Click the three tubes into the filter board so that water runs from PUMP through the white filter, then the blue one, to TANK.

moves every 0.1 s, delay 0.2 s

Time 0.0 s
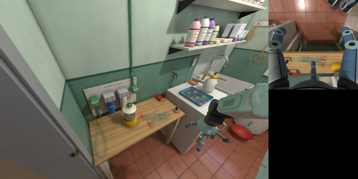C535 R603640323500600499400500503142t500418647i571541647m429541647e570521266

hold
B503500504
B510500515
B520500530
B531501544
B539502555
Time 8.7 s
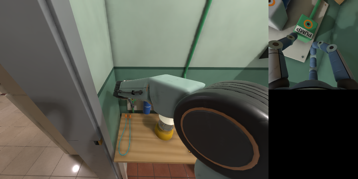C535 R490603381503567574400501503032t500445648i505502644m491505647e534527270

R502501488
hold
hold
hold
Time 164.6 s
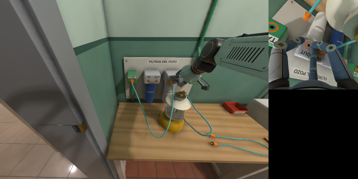C535 R569567366497580560400501494017t500466646i504502644m491505647e556514242

hold
R498500494
R497500489
R498499490
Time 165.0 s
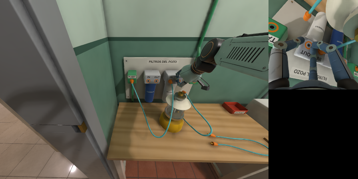C535 R569567365497580560400501494017t500466646i504502644m491505647e556514242

hold
hold
hold
R510495494
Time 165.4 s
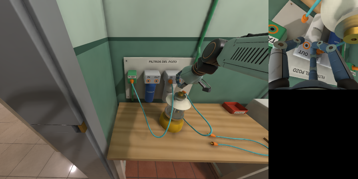C535 R568567362497580560400501494017t500466646i504502644m491505647e555513239

R522491487500500501500
R533491483499502507500
R540495484498504514500
R538499488497505519500
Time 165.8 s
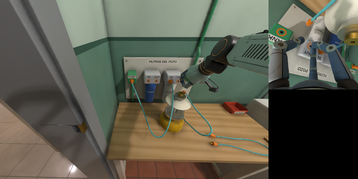C535 R574564359495580560400498494017t500466646i504502644m491505647e555513237

R532502492496506523500
R527504494496506524500
R524505496496507525500
R521506497497507525500
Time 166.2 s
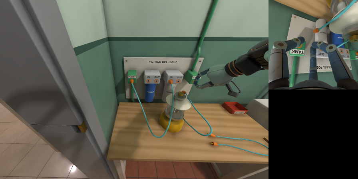C535 R589564354476578557405468503017t500466646i504502644m491505647e557514243

R519507498497507525500
R517508498497507525500
R515509499496506525500
R513510500496506525500
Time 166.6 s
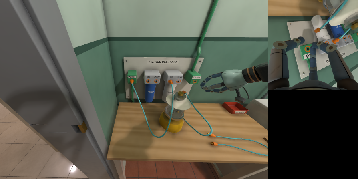C535 R597566352454568558424436515017t500466646i504502644m491505647e566518251

R511510501497507525500
R509511502497507525500
R506513504497506525500
R502516506497506525500
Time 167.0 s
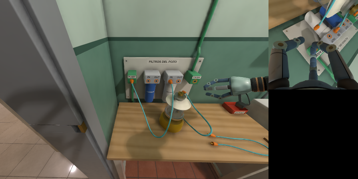C535 R602569352437550560455414525017t500466646i504502644m491505647e576523258

R496518509497506524500
R486518513498504515500
R478517516499502506500
R476511514
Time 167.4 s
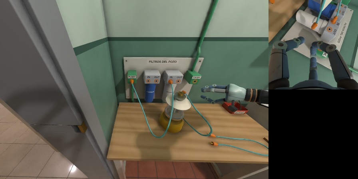C535 R602576356429529564490406532017t500466646i504502644m491505647e583528263

R481506510500500501500
R490502504
hold
hold
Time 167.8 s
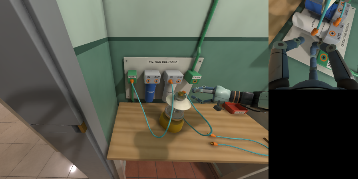C535 R593580361428527564494406532017t500466646i504502644m491505647e581528265

hold
R489499505498502500500
R478497510497504500500
R477498509497503500500
R483499505
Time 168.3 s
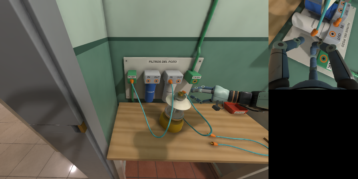C535 R591580362429527565494406533017t500466646i504502644m491505647e579528265

R491501502
hold
R500500500
hold
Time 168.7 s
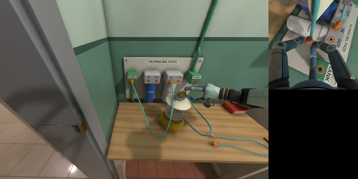C535 R584579365431529566495407536017t500466646i504502644m491505647e575525263

hold
R498501499
R496501497501499500500
R495501498
R496501500
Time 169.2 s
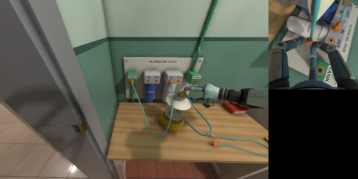C535 R583579364431529566495407536017t500466646i504502644m491505647e575525263

R497500500
hold
hold
hold
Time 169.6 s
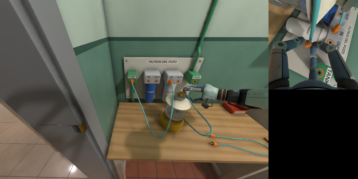C535 R581579364430529566495407535017t500466646i504502644m491505647e574525263

Rt500504503
Rt500508501
Rt500513497
Rt500516495
Rt500516494
Rt500514494i498497498
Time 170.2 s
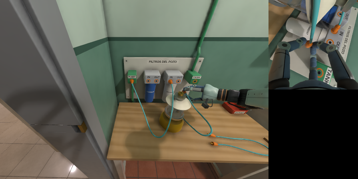C535 R581579364430529566495407535013t500473647i504502645m491505647e574525263

Rt500514494i496493496
Rt500514495i495489495
Rt500513495i495488494m500497499
hold
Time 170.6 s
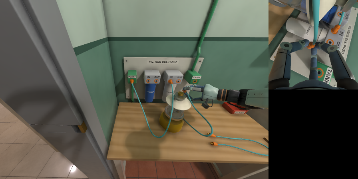C535 R581579364430529566495407535012t500480645i505507646m491508648e574525263

hold
hold
hold
hold
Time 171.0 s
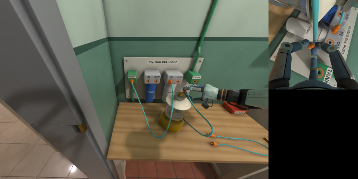C535 R581579364430529566495406535011t500480645i505507645m491508647e574525263

hold
R510493492
R520486483500500497500
R529481479502498489500
R534478480504497480500
R534480483506496475500
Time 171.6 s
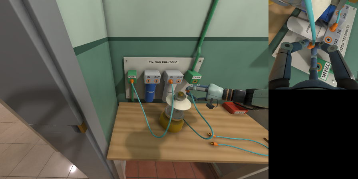C535 R586577360431530566493407535011t500480645i505507645m491508647e574524261

R529484487506496472500
R526487489506496471500
R524489490506496471500
R522491492506496471500
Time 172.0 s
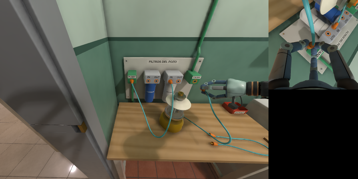C535 R600569353441547565460412526011t500480646i505507645m491508647e573521256

R520492493506496471500
R519494492506496471500
R518496492505496471500
R516497493505496471500
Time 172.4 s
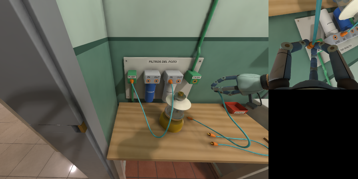C535 R611565349461562568424436515011t500480645i505507645m491508647e569518251

R514499494506496471500
R512502494506496471500
R506506496506497473500
R486513502504498482500
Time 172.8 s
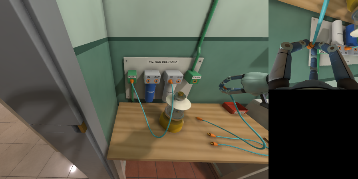C535 R618564346485568572404473505011t500480645i505507645m491508647e562515245

R465519508501499492500
R454518513
R452514515
R456509515
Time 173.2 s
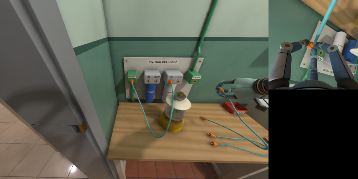C535 R614570347500565576400500500011t500480645i505507645m490508647e554513238

R462505514
R470503512
R478501509
R489500505
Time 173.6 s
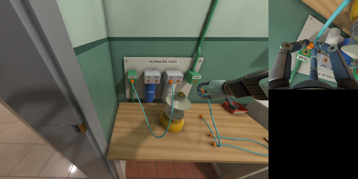C535 R595574353501566576400501501012t500480645i505507645m490508647e552512233

R497500502
hold
hold
hold
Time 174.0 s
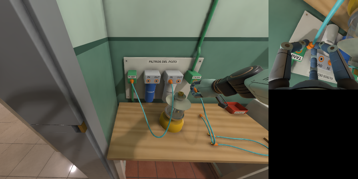C535 R589575356501566575400500501012t500480645i505507645m490508647e552512233

hold
hold
hold
hold
R494496498
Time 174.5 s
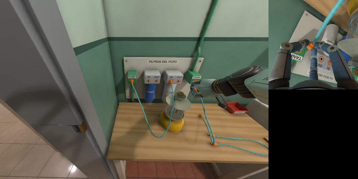C535 R589575356501566575400500500012t500480645i505507645m490508647e552512233

R487492496
R482490495
R479489496
R478489498498500500500
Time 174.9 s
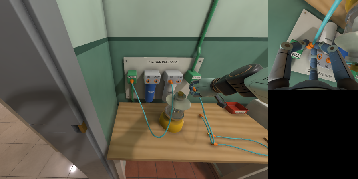C535 R585572355501566575400500501012t500480645i505507645m490508647e551512231

R477490501495501500500
R478492505493501501500
R479494509492501501500
R485498513491502501500
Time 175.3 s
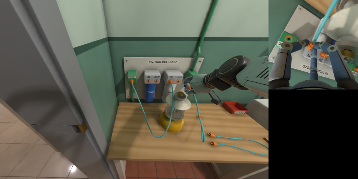C535 R576568355502569572400501502012t500480645i505507645m490508647e551511226

R490502514492502501500
R494503514
R497502510
R499501505
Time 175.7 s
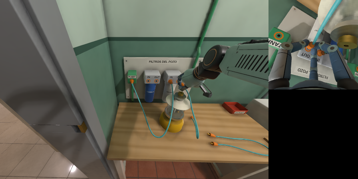C535 R570568359502577564400500504011t500480645i505507645m490508647e554512233

hold
hold
hold
hold
R500500501499499500500
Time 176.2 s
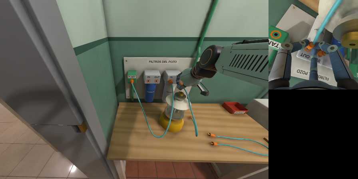C535 R569568362502577564400500504011t500480645i505507645m490508647e555513236

R499499502
R499499503500499499500
R499500503
R500500504
R500500504
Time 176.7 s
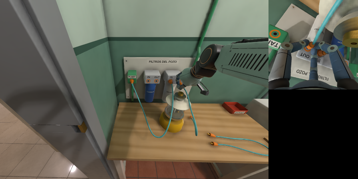C535 R569568362502577563400500503011t500480645i505507645m490508647e555513237

R500500503
R500500502
R500500503
R500500503
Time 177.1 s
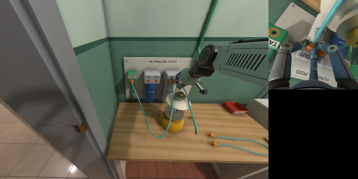C535 R569568364502577563400500503011t500480645i505507645m490508647e555513238

R501500503
R501500503
R500500504
R499500504
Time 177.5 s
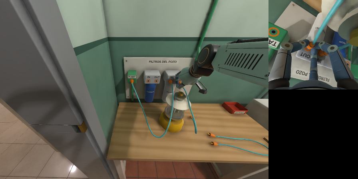C535 R569568365502577563400500503011t500480645i505507645m491508647e555513239

R500500504
R501500504
R500500505
hold
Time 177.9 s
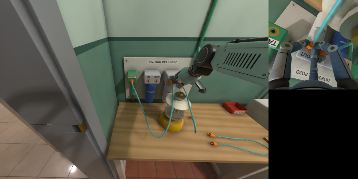C535 R569568365502577563400500503011t500480645i506507645m491508647e555514240

R500501503
hold
hold
hold
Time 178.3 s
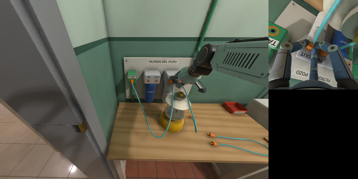C535 R569568366502577563400500503011t500480645i506507645m491508647e556514241

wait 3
R500500503
R499500504
R499500505
R500500506
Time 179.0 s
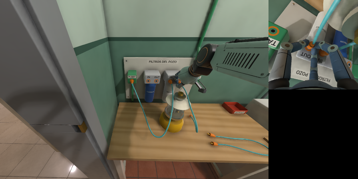C535 R569568366502577563400500503011t500480645i506507645m491509647e556514241

hold
hold
R500500505
hold
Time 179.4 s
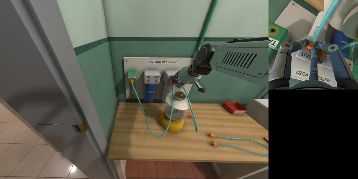C535 R569568367502578563400500503011t500480645i507506645m492508647e556514242

hold
R499500505t500495500i499500500m497496500
Rt500494499m495494500
Rt500495498i499500500m494494500
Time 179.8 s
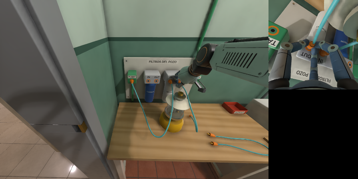C535 R569568367502578563400500503012t500480645i507506646m492508647e556514242

Rt500494498m491496501
Rt500493500m488497502
Rt500495502m487498504
Rt500498502i499500499m486499504
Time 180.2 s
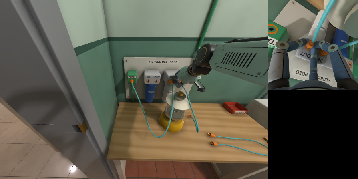C535 R569568367502577564400500502015t500472644i508507646m494506645e556514242

hold
Rm486498504
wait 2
R499500501496500501500m486499504
R498500498493500501500
R498501496492500500500m486499503
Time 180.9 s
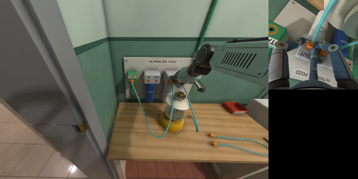C535 R569568367502578563400500502018t500469646i507507645m492506646e556514242

R499501494491500500500m489500503
R500501491491500500500m494502501
R502501491492500500500m503503500
R501500494495500500500m512502496
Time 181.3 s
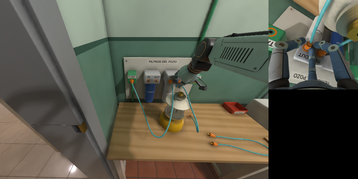C535 R568568364501585553400500502025t500469646i507507645m481505649e556515244

Rm510500497
R500500499m505499498
Rt500499501i501499501
Rt500497501i497496499m502498500
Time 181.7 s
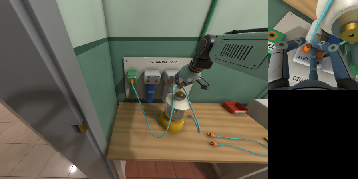C535 R568569362501587548400501502020t500469646i507507645m490507647e556515245

Rm503497501
Rm503496500
Rm504495499
Rm504494498
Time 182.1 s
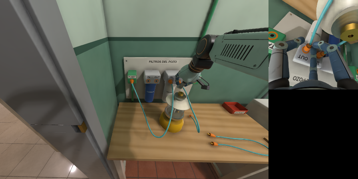C535 R568568362501588548400500502018t500466647i505503645m491506648e556515245

Rm504494497
Rm503495497
Rm501497498
Rm499499499
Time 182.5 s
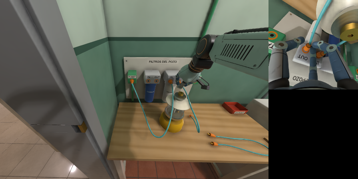C535 R568568362501587548400500501017t500466647i505502645m492504648e556515245

Rm499500499
Rm499500499
Rm500500499
Rm501499499
Rt500509500m500500499
Rt500506502
Rt500513497m499500500
Rt500514495m503497500
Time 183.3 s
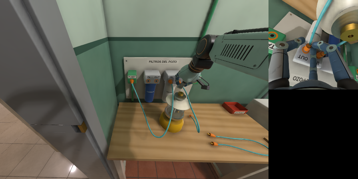C535 R568569362501588548400501502015t500470647i505503645m490506646e556515245

Rt500515495m504497500
Rt500512496
Rt500511497m504496500
Rt500511496i498498498m504493498
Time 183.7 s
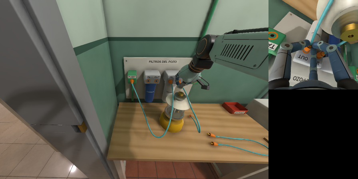C535 R568569362501588548400501502008t500482645i505503645m491507647e556515245

Rt500512496i497496498m504491497
Ri496494497m503489496
Ri496492496
Ri495490495m502489496
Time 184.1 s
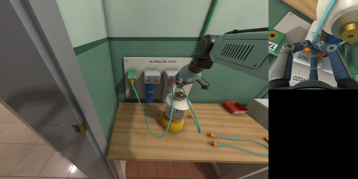C535 R568568362501587548400501501007t500485645i505504645m491508649e556515245

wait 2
R500500501
R501499502
R501498503
R501499504
R501499506i498498498m502496497
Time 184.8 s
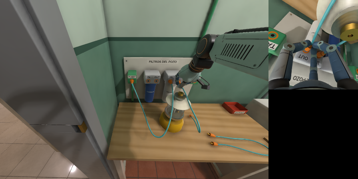C535 R569568362501588548400501501007t500484646i505503645m490507648e556515245

Ri497497497m501494497
R500500506m500492497
Ri494494495m501490497
Ri493492495m503489497
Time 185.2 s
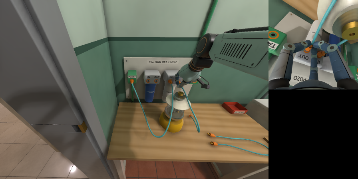C535 R569568362501588548400500502007t500485646i506505645m491509647e556515246

Rm504489496
hold
R501499505
R501498505
R501498505
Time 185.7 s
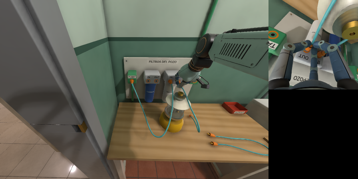C535 R569568363501588548400500502007t500485646i506504645m492508647e556516247

hold
R501499506
R501499508
R501500509
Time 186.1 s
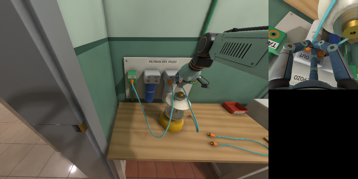C535 R569567363501588548400500502007t500485646i507504645m492508647e556516247

R500501510i496498499m497495501
R500500510m495493501
R500500510m494494502
Rt500509496i496497498m494494501
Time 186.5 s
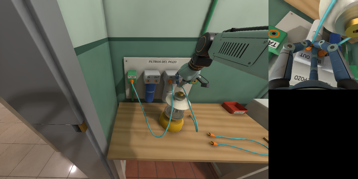C535 R569567364501588547400500502007t500485646i508505646m494508646e557516249

hold
Ri497497498m496493499
hold
hold
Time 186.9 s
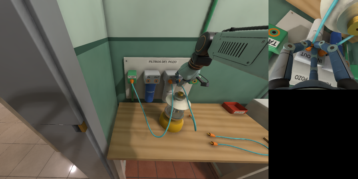C535 R569567365501588548400500502008t500486645i507506646m492508648e557516249

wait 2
R500502507
R500502509
R500502511
R499502513
R499502513
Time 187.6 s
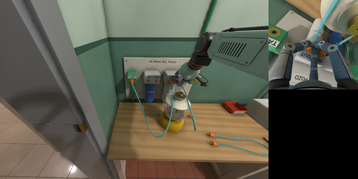C535 R569567365501588548400500502008t500486645i507506646m492509647e557517250

R499502514m499493500
R499503514i497497499m500491499
Rm501490499
Rt500505498m502489498
